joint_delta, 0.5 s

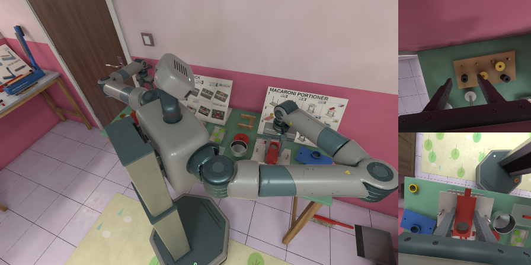R joints 94 44 -88 132 -85 91 -127, 457 -167 192, 0 0 -100, -57 82 0, 49. L joints 112 113 -113 80 82 -85 2, 230 859 57, 0 0 -100, 55 -83 0, 71. Torso joints 699. Base. Camera -127 -495 987, 34 60 -73, 83 -56 -7

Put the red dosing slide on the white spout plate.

R493501496502492494495490 B500500500
